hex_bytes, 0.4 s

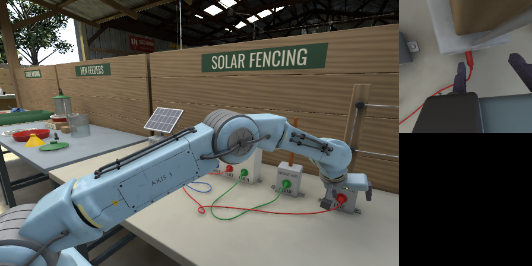R 443 353 569, 47 83 30, 80 -25 -55, 72. Base. Camera 427, 0 25 97, 100 0 0

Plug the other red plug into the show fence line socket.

7598B141A9C280F908013800800800
